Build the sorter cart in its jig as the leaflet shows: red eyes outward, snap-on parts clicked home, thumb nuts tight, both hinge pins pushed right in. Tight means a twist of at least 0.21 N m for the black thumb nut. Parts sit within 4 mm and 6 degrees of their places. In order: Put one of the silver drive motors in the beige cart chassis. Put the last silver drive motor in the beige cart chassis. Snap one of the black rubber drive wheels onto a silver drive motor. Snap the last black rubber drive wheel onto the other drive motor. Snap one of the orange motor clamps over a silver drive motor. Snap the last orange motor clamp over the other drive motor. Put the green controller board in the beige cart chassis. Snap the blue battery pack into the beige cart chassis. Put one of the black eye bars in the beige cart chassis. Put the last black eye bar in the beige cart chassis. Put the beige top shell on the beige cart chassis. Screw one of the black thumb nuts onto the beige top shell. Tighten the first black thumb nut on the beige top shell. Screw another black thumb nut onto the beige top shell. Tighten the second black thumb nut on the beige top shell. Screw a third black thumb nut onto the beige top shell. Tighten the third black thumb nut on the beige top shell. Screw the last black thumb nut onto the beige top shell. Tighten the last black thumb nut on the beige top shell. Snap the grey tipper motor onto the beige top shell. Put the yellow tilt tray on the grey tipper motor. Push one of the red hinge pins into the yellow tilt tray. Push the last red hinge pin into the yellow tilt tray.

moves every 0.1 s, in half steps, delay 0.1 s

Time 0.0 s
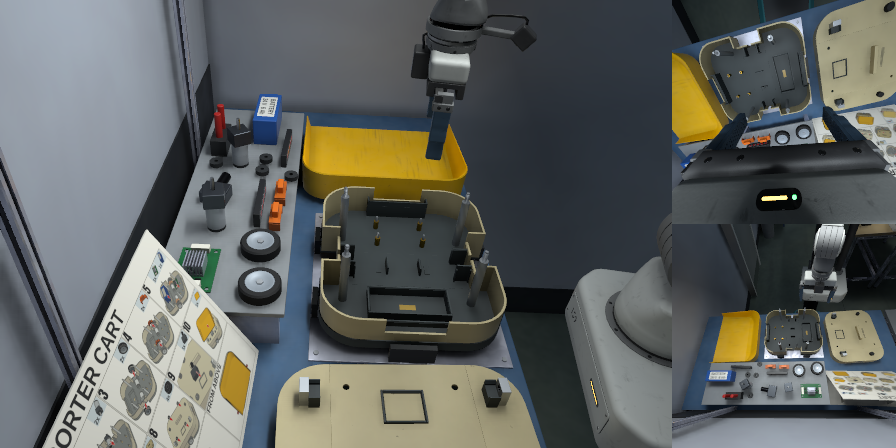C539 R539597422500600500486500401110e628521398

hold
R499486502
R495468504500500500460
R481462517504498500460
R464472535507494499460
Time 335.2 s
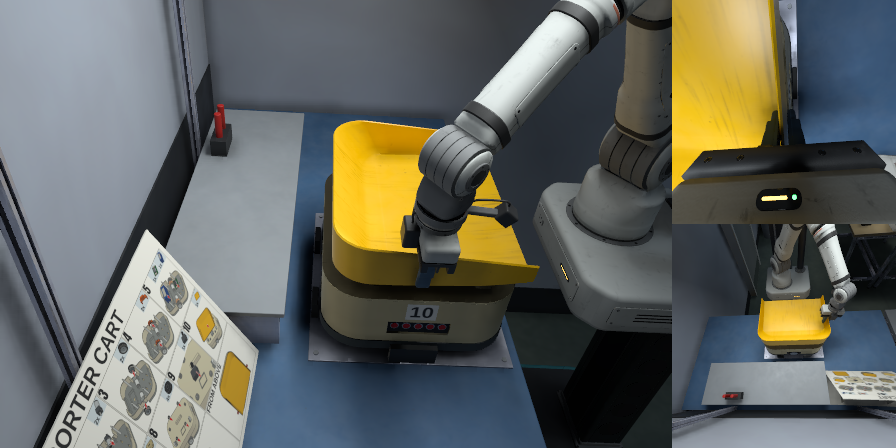C539 R541646399500599512502512401009e603534436

hold
hold
hold
hold
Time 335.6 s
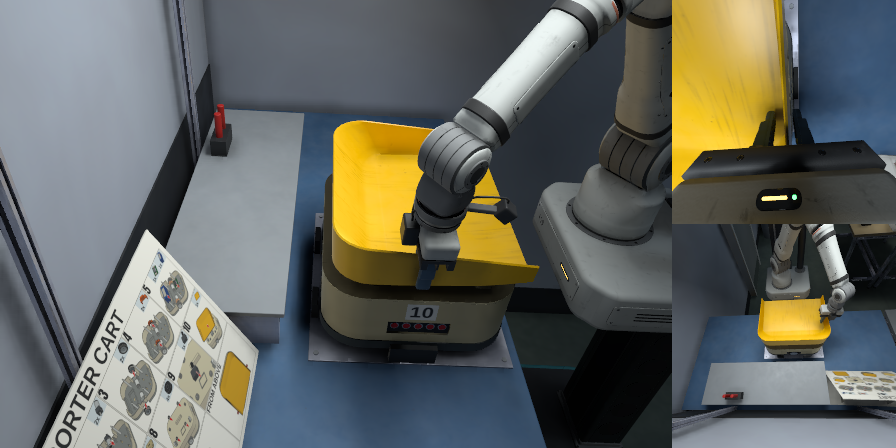C539 R541646400500599512503512401024e603534436

hold
hold
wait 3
R501500498
hold
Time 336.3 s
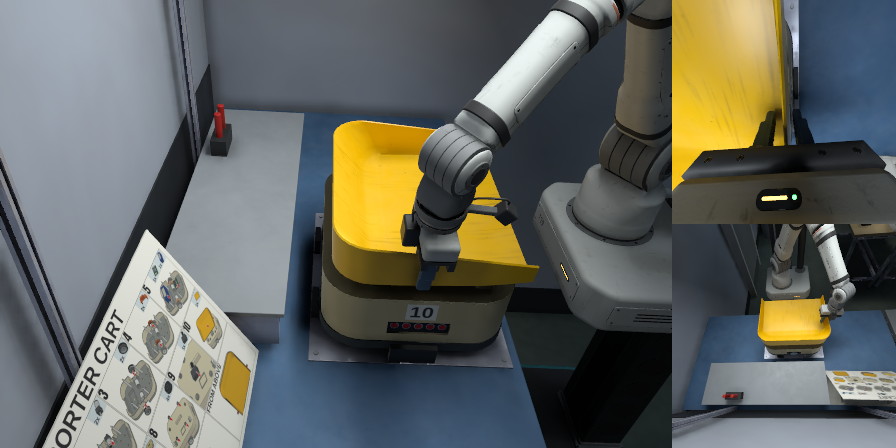C539 R541646400500599512503512401024e603534436

R499498497
hold
R500500500
R502496501
R501478498
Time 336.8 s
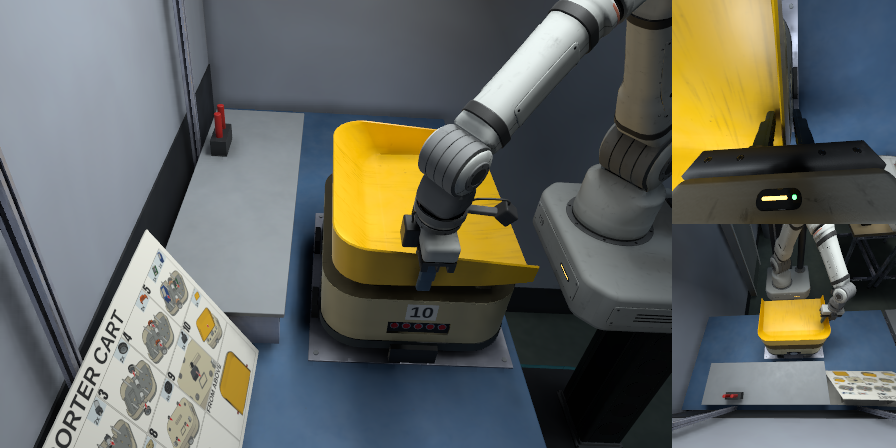C539 R541646400500599512503512401024e603534436

R501454494
R500430491
R497416494500502500514
R484426512
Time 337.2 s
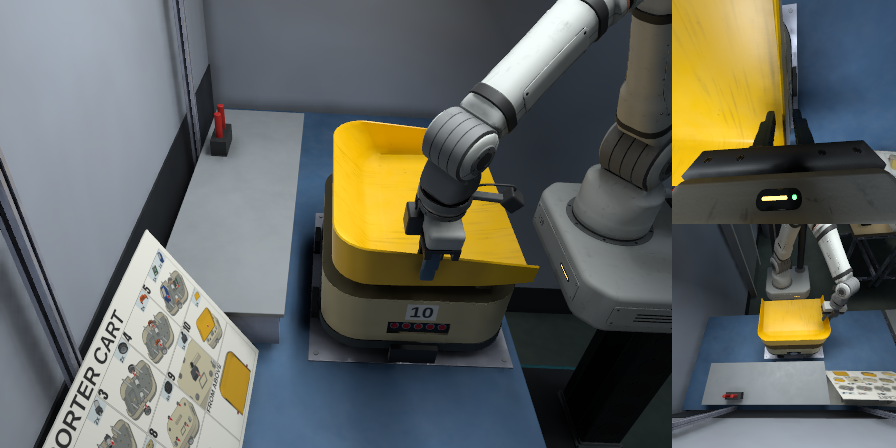C539 R541638399500599512503512401024e606532438

R467444534499502502500
R443462565500504504500
R424474586499506506500
R417484600500510509500
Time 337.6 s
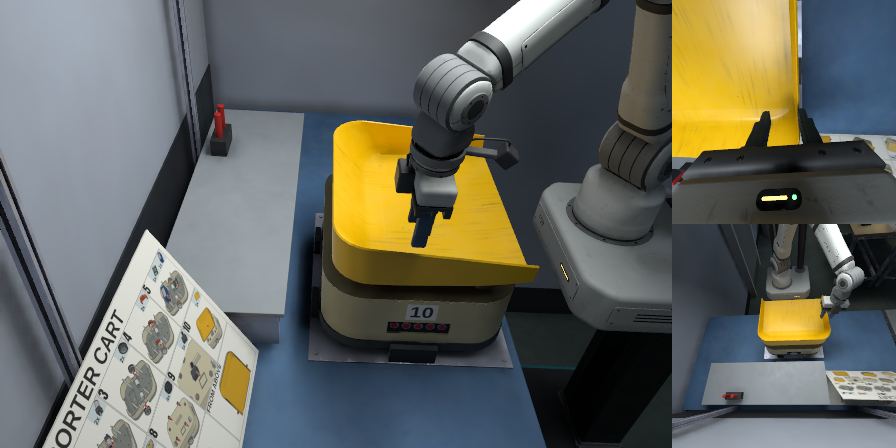C539 R534625405498599512501512401038e608530443

R413492603500514512500
R415496604501518514500
R414498605501520519500
R412498604502522522500
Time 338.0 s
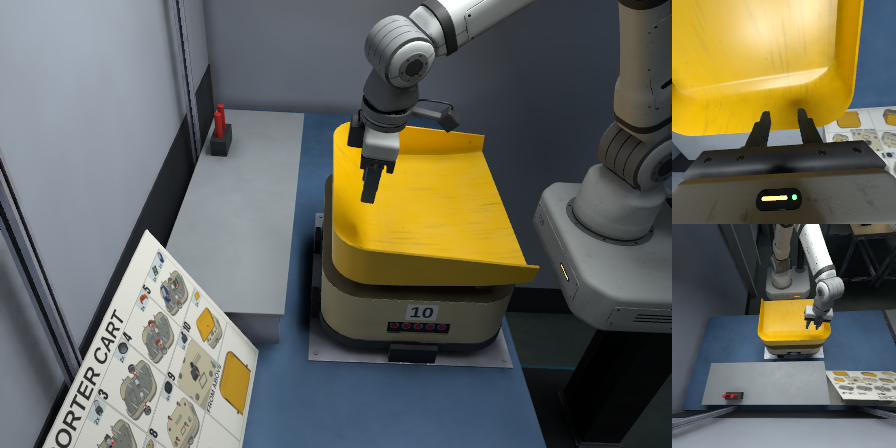C539 R516623426492599512490511401038e602531449

R412500604503524523500
R413502603503524523500
R414504605505524524500
R413502607505524524500
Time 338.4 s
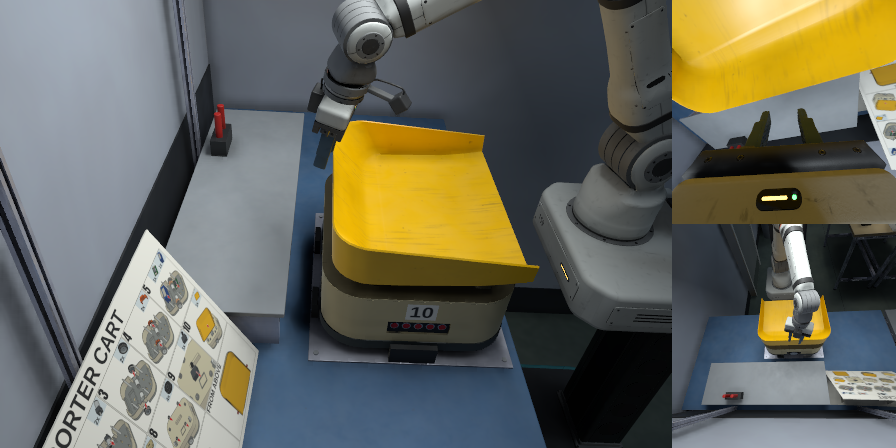C539 R498623448480597515473509404038e596534456

R414502605505526524500
R414506605506526522500
R414506605508524523500
R413506607509524521500
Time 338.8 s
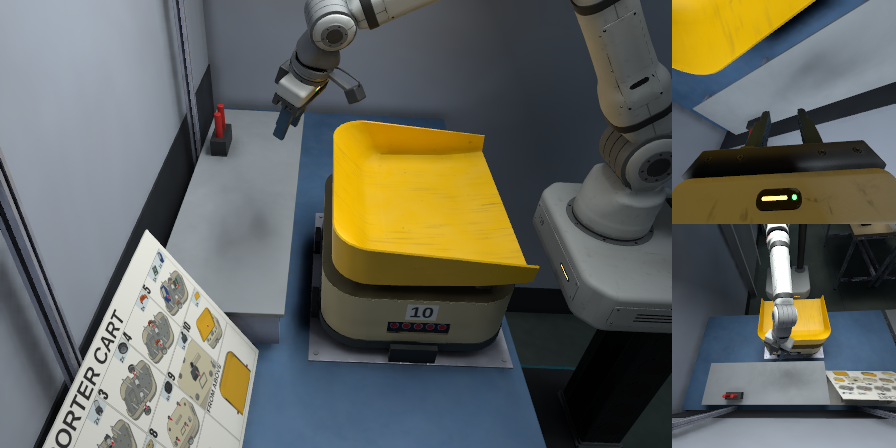C539 R481624470469592523455507411038e587539461

R416508606509524521500
R416510606510522519500
R416512606510520519500
R417516605507518516500
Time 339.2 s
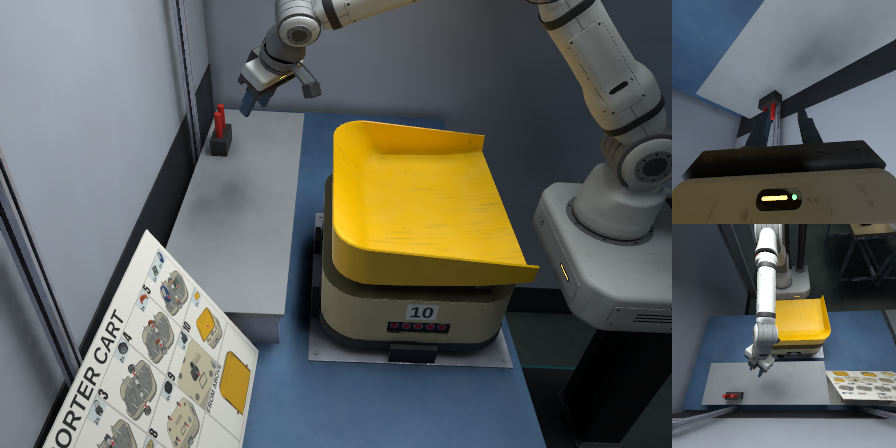C539 R463625492462586534440505420038e575549468

R417520603507514513500
R422528599507510508500
R430534589506506506500
R450540561
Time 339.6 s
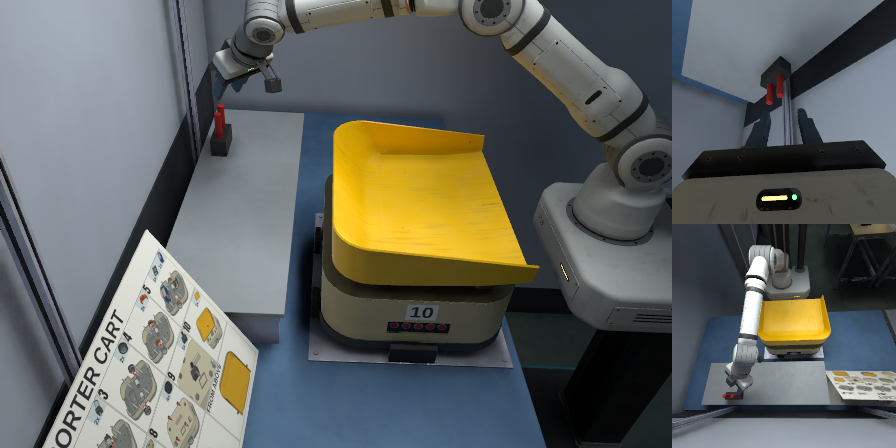C539 R446629514459581542431503427038e561566476

R472540535
R489524512501500503500
hold
R500500500
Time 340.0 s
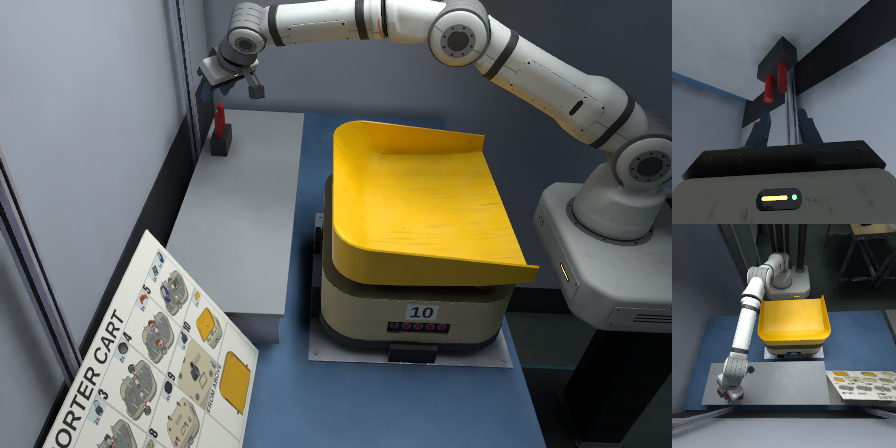C539 R439637523458580544430503428038e554579481

R500500500
hold
R499504502497500501500
R499510502
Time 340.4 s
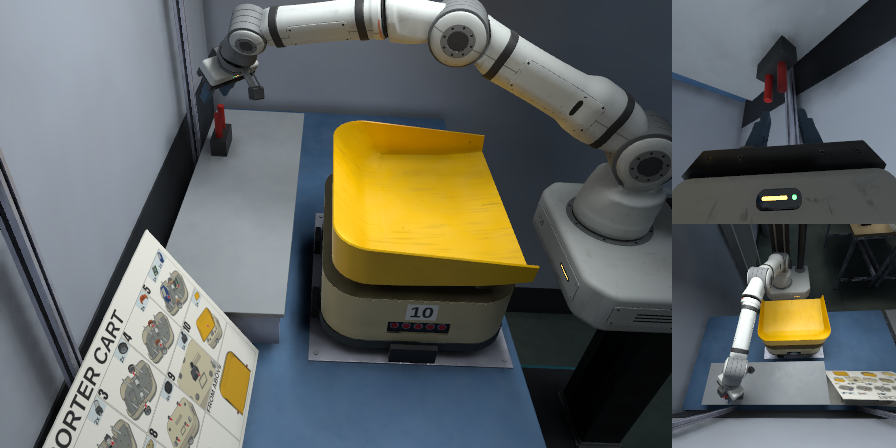C539 R439637523458580544430503428038e554579481

R499520502496502500500
R499528502495502502500
R499522502
hold
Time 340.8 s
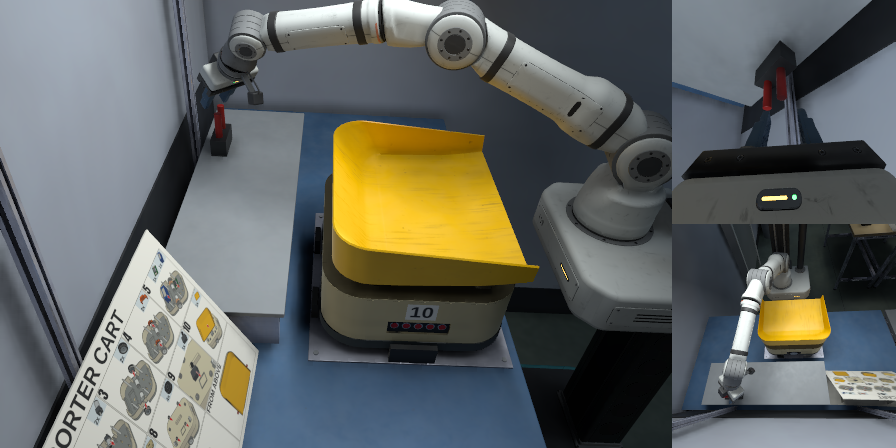C539 R439641524458581541430500429038e554580482

hold
hold
R500512500
R501526498498500499500
